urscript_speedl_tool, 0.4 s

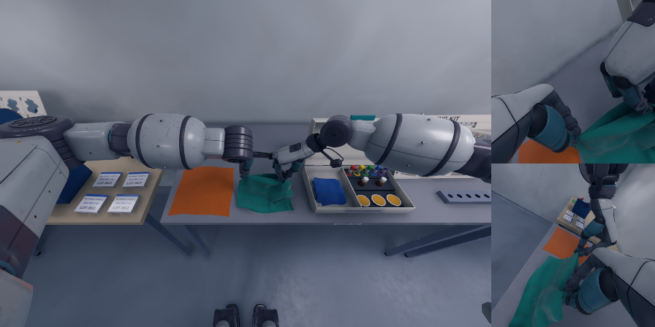R 152 531 386, 0 100 -1, -98 0 19, 0, tips 24 51 153, 36 65 155, 6 60 154. L -2 528 400, -1 99 -11, 0 -11 -99, 0, tips 17 -50 153, 29 -60 154, 7 -62 156. Base. Head 0 50. Camera 671, 0 77 64, 100 0 0

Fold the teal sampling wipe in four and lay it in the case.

speedl(in_tool([-0.070, 0.016, 0.066, 0.00, -0.01, 0.04]), a=5) # right
rq_move(254) # right
set_thumb([0.000, 0.000, 0.000]) # right
set_index([0.000, 0.000, 0.000]) # right
set_middle([0.000, 0.000, 0.000]) # right
speedl(in_tool([-0.003, -0.080, 0.057, 0.11, 0.01, 0.00]), a=5) # left
rq_move(255) # left
set_thumb([0.000, 0.000, 0.000]) # left
set_index([0.000, 0.000, 0.000]) # left
set_middle([0.000, 0.000, 0.000]) # left
set_base([0.000, 0.000, 0.000])
set_head([0.00, 0.00])
